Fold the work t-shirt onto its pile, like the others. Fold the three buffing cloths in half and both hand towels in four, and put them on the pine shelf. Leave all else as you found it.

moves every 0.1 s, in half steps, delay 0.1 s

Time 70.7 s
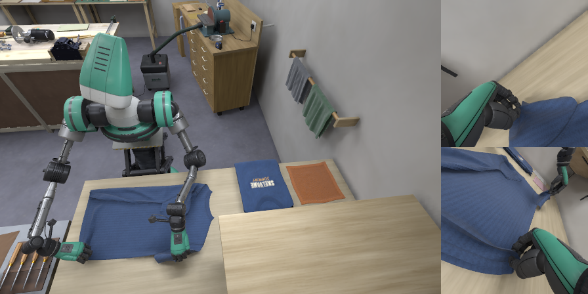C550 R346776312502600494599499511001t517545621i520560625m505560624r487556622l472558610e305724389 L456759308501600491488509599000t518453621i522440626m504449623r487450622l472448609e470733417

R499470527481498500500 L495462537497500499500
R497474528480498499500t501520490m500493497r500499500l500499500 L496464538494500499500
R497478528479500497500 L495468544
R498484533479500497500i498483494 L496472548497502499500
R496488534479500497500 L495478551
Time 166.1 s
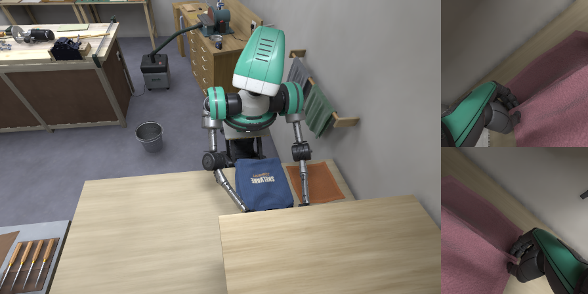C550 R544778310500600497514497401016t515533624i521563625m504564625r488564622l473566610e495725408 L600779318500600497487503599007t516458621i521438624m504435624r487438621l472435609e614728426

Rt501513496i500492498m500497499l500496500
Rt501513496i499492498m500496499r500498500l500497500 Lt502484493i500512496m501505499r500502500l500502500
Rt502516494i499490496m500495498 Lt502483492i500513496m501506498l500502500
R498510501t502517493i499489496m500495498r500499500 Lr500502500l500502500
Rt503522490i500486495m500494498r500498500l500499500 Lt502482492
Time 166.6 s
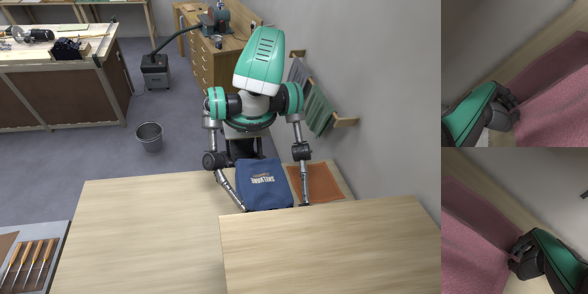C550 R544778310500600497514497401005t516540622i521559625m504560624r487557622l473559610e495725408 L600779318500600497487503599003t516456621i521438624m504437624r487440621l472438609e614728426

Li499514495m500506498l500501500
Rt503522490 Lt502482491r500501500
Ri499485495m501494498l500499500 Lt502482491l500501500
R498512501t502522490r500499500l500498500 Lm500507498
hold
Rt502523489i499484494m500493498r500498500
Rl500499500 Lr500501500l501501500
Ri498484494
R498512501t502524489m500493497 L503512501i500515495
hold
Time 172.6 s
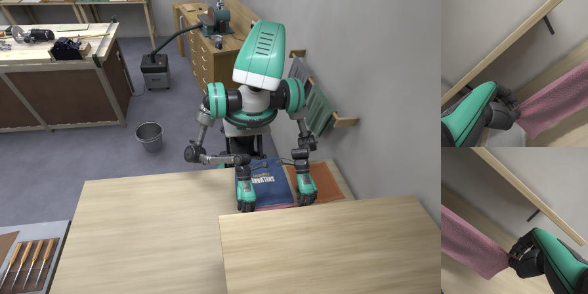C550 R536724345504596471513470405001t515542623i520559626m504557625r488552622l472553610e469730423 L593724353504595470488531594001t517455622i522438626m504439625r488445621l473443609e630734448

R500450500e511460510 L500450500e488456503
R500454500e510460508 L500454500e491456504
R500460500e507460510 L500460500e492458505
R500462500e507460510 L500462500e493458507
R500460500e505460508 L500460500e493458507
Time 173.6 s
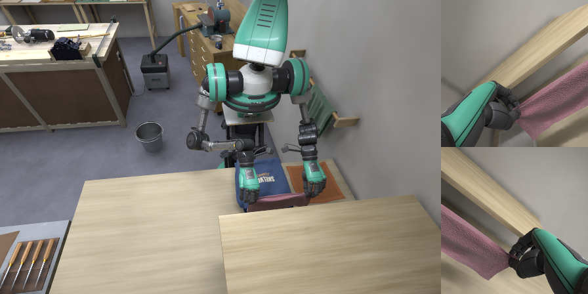C550 R536700345504595470513470406001t515542623i520559626m504557625r488552622l472553610e474708428 L593701352504595470488530594001t517455622i522438626m504439625r488445621l473443609e625711450

R500462500e507460507 L503460501e493458504
R500462500e506460506 L500462500e493460504
R500462500e506462506 L500462500e492460503
R500462500502500499500e509464506 L500462500e492462503
R498462501e509464506 L500462500e492462503
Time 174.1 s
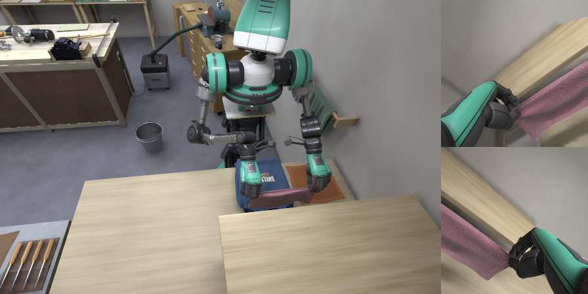C550 R536690345504595470513470405001t515542623i520559626m504557625r488552622l472553610e476698430 L593690352504595470488530595001t517455622i522438626m504439625r488445621l473443609e623700451

R498464501e509466506 L500464500500500500500e491462504
R500470500e508468509 L500470500e490466507
R500480500e509478511 L500480500e490476507
Re508492509 Le493490504
L501500502
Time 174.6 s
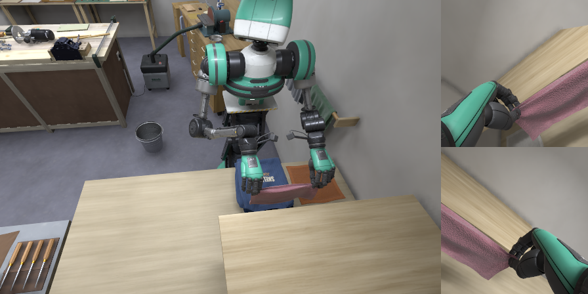C550 R536682345504596471513471405001t515542623i520559626m504557625r488552622l472553610e478689432 L593682352504595470488530595001t517455622i522438626m504439625r488445621l473443609e621691453

hold
hold
hold
hold
hold
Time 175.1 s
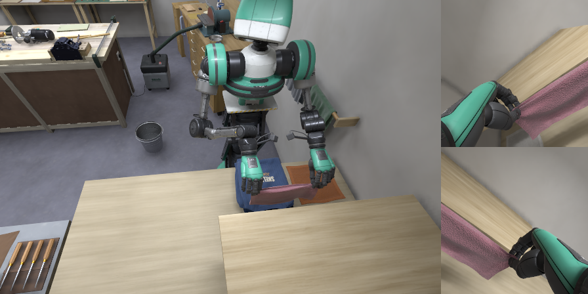C550 R536682345504596471513471405001t515542623i520559626m504557625r488552622l472553610e479689432 L593682352504595470488530595001t517455622i522438626m504439625r488445621l473443609e621691453

hold
hold
hold
hold
hold
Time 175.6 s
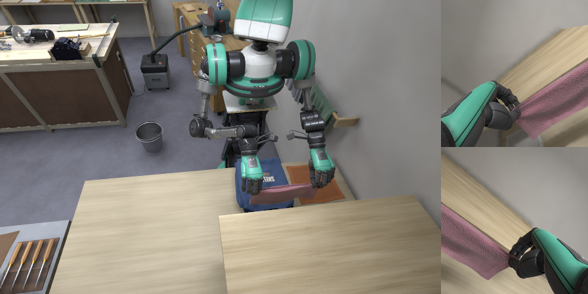C550 R536682345504596471513470405001t515542623i520559626m504557625r488552622l472553610e479689432 L593682352504595470488530595001t517455622i522438626m504439625r488445621l473443609e621691453

hold
hold
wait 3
B500494500
B500483499
B500471499
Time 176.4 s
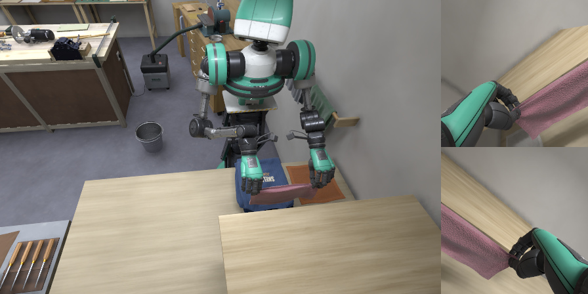C550 R535682345504596471513470405001t515542623i520559626m504557625r488552622l472553610e478689432 L592682352503595470488530595001t517455622i522438626m504439625r488445621l473443609e620691453

B500461499
B500456498
L490498499502500499500 B500455498
B500459498
B499468499
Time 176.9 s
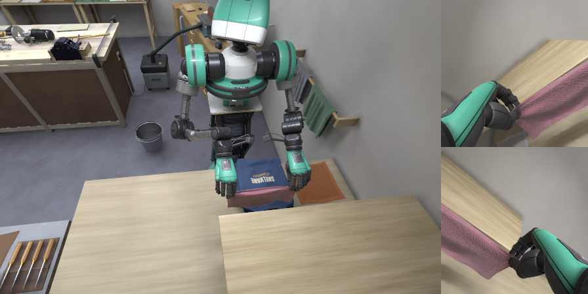C550 R510682341504596471512470405001t515542623i520559626m504557625r488552622l472553610e457689430 L567682349504595471489530595001t517455622i522438626m504439625r488445621l473443609e599691450

B499480499
B500491500
B501498500
B503500500
B504500500
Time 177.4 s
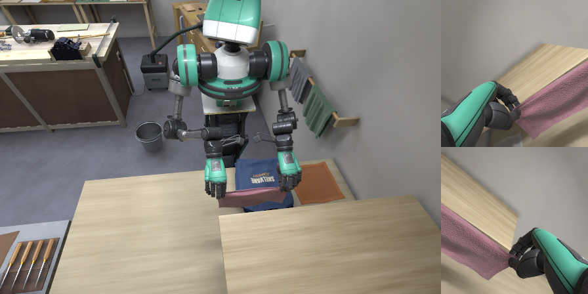C550 R504682341504596471512470405001t515542623i520559626m504557625r488552622l472553610e448689429 L561682348504595471489530595001t517455622i522438626m504439625r488445621l473443609e589691448

B506500500
B507500500
B508500500
B509500500
B510501500
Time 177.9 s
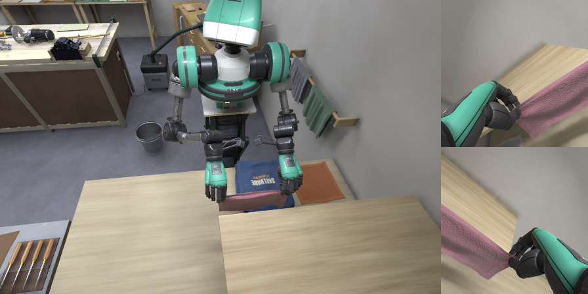C550 R504682337504596471512470405001t515542623i520559626m504557625r488552622l472553610e448689425 L561682344504596471489530595001t517455622i522438626m504439625r488445621l473443609e590691445

B510501500
B510500500
B496503500
B491506500
hold
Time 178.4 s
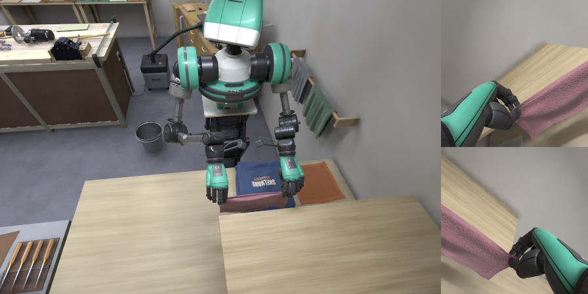C550 R505683336504596471512471405001t515542623i520559626m504557625r488552622l472553610e449689424 L562683343504596471489529595001t517455622i522438626m504439625r488445621l473443609e591691444

hold
hold
hold
hold
hold
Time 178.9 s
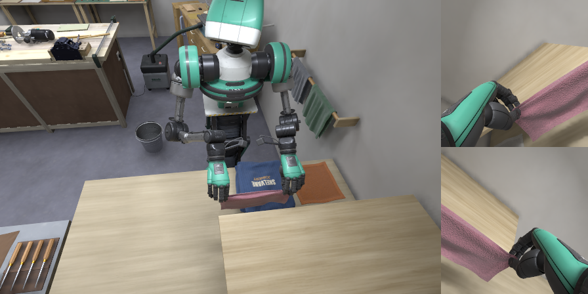C550 R506682337504596471512471405001t515542623i520559626m504557625r488552622l472553610e450689426 L563682345504596471489529595001t517455622i522438626m504439625r488445621l473443609e591691445

hold
hold
hold
hold
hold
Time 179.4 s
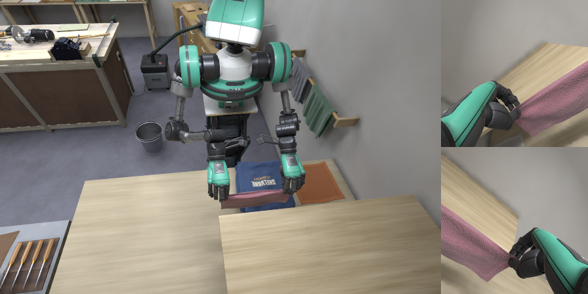C550 R506682338504596471512470405001t515542623i520559626m504557625r488552622l472553610e450689426 L563682345504595471489530595001t517455622i522438626m504439625r488445621l473443609e591691445

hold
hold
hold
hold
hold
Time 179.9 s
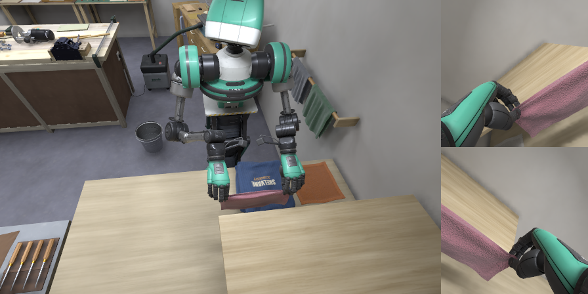C550 R506682338504596471512470405001t515542623i520559626m504557625r488552622l472553610e450689426 L563682345504596471489530595001t517455622i522438626m504439625r488445621l473443609e591691445

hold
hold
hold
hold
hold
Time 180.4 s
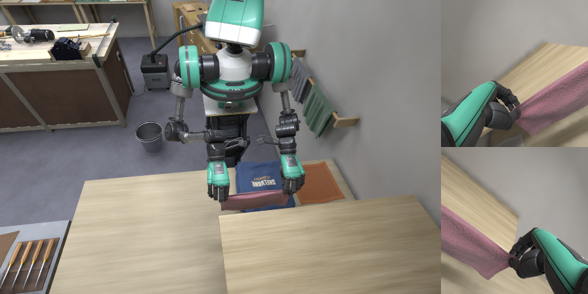C550 R506682338504596471512470405001t515542623i520559626m504557625r488552622l472553610e450689426 L563682345504596471489530595001t517455622i522438626m504439625r488445621l473443609e591691445

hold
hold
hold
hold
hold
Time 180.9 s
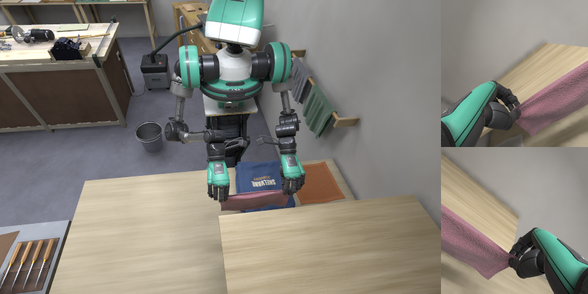C550 R506682338504596471512470405001t515542623i520559626m504557625r488552622l472553610e450689426 L563682345504596471489530595001t517455622i522438626m504439625r488445621l473443609e591691445

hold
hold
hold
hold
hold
B497500500
